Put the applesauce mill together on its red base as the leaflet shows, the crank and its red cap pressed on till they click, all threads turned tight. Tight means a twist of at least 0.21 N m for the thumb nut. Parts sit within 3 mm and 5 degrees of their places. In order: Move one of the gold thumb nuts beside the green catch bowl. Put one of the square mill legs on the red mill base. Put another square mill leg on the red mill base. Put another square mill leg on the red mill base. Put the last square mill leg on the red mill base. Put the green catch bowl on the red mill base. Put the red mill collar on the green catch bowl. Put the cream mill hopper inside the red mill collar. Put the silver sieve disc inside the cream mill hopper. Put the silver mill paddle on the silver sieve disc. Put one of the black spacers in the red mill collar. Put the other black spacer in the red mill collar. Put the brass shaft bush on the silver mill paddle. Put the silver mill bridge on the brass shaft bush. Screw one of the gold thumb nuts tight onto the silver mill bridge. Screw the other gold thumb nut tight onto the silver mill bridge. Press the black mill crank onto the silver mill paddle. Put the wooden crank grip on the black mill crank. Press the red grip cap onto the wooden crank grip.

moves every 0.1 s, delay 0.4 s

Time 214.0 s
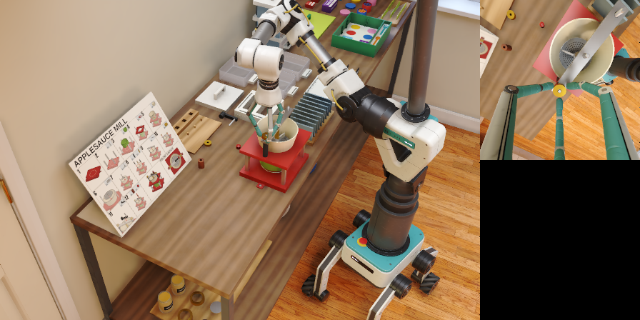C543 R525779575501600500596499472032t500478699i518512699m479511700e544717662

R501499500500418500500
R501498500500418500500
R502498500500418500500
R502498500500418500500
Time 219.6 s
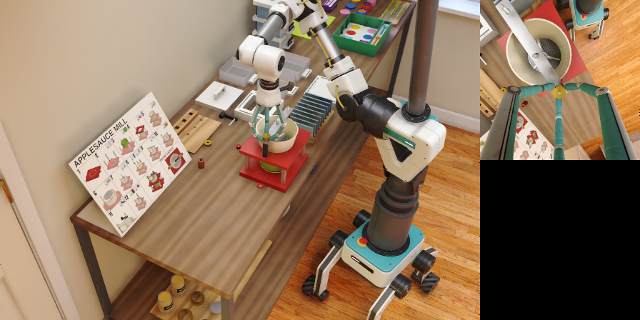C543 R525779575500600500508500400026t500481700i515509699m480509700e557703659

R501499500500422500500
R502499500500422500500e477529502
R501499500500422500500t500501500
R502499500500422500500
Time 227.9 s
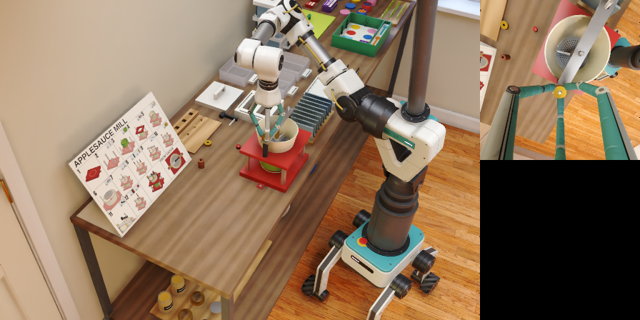C543 R524779576500600500585500447021t500483698i514507698m485510699e545716662

R502498500500529500500
Rt501516495i471499490m520477489
R502498500500509500500
Rt501516495i471501490m519476489
hold
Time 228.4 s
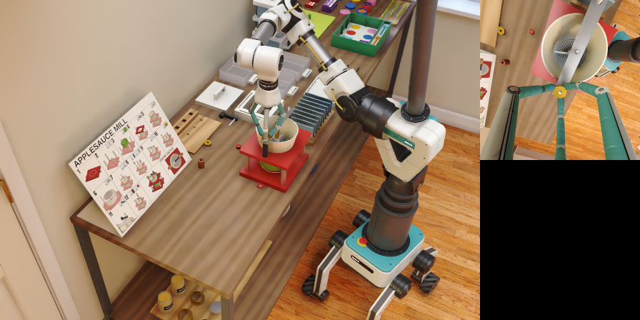C543 R524779576500600500577500436021t500483698i514506698m485511699e546715662

Rt501516495i471502490m519475489
R501498499500503500500t501516495i471503490
R501498499500514501500t501515495m519474489
R501498499500525501500
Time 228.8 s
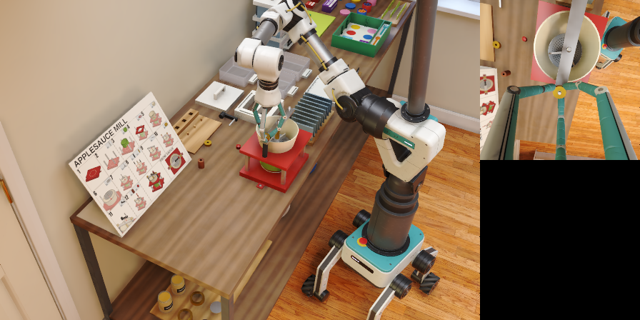C543 R524779576501600500565500424020t500484698i514505698m485512699e547713662

R502498500500524500500
Rt501515495m518473489
hold
hold
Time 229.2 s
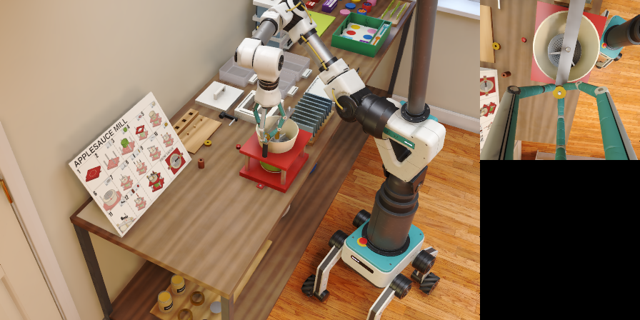C543 R524779576500600500563500422020t500484698i513506698m485511699e548713661

hold
hold
Rt501515495m519472488
hold
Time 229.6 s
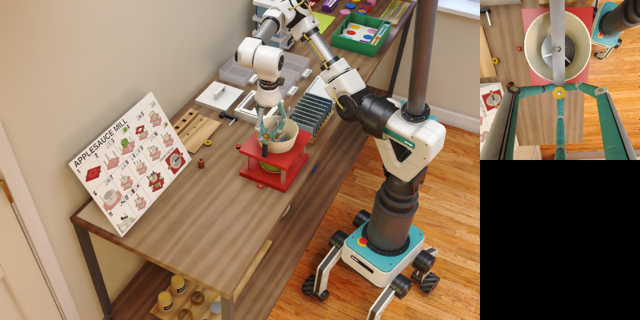C543 R524779576501600500546500411020t500483698i512506698m483511699e550711661

R501498499
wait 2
R501498500500512501500
R501498500500521501500e504495499
R501498500500521500500
hold
R501498499500507500500
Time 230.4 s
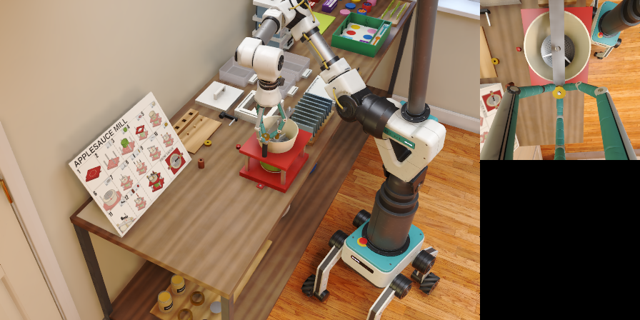C543 R524779576501600500545500411021t500483698i513506698m483510699e550711661

hold
hold
hold
R501498500500498500500t501512497i482496494m518484492
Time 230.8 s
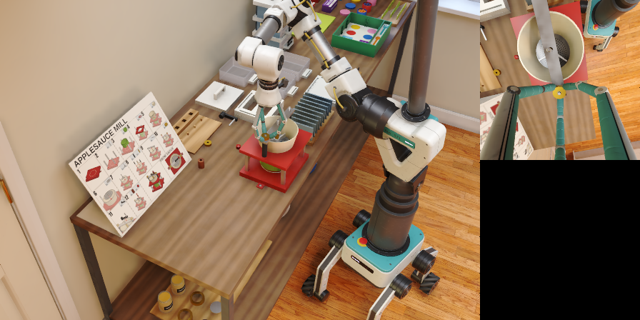C543 R524779576501600500529500404021t500483698i513505698m483511699e551709661

R501498500500496500500t500504499i493501498m505492498
R501498500500496500500t500499500i500501500m499500500
Rt500499500i500502500m498500500
Rt500498500i501502500m498500500
Rt500498500i501502500m498500500
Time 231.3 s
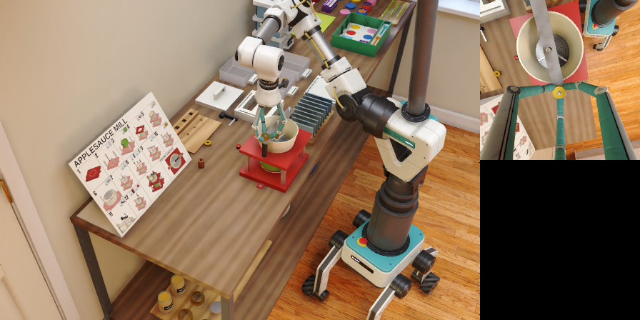C543 R524779576500600500528500404021t500483698i514504698m484511699e552709661

Rt500496500i502503500m497501500
Rt500498500m498501500
R501497499m499500500
R502489499i500501499
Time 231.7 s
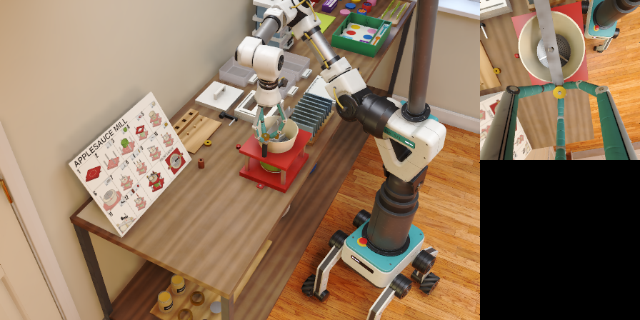C543 R524779576500600500532500405025t500481698i516505698m482513699e551709661

R501480501
R495476508501501501500
R487478518502502501500t500499500i503502501
R473485529503504501500t500498501i503503501m499500500
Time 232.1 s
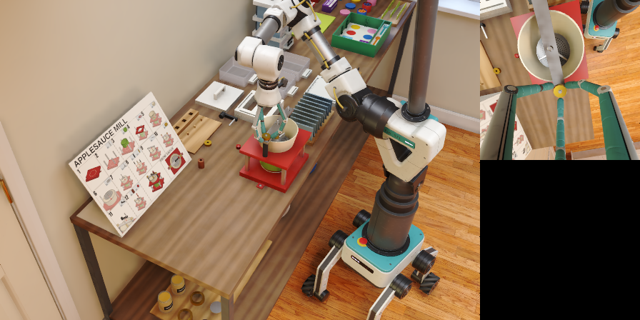C543 R524779576500600500531500405032t500478698i519508699m479513699e551709661

R460492538504506501500i501503501m500499500e497514511
R451503541505507502500i500502501e492517510
R446515541506508502500t500502500i499500501m502498500
R445525537506508503500t500504500i496498500m504497500
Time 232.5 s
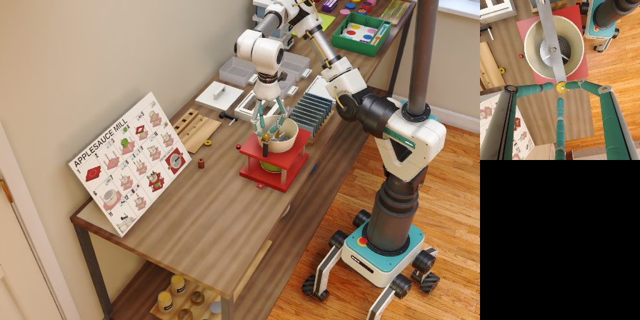C543 R522773578500600501531501405032t500478698i519509698m479513699e553708661

R446533534506508503500t500504500
R448539531505507503500t500504500i496497500m504498500
R449543530505506503500t500506500i494497500m506497500
R451546529504505503500t500506500
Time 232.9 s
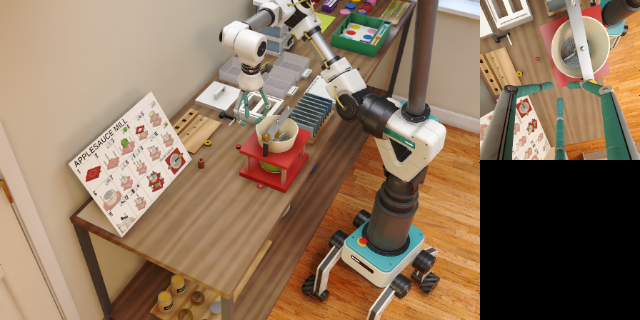C543 R508773590499600505524505403034t500477699i520512700m480512699e552712664

R454548529503504503500t500505499i494497498m506496498
R457550529503503503500t500501500i499499500m501499500e480529502
R460553530502503502500t500504501i497498501m503498501e480531503
R466556529502502502500t500503501m502499501e482532504
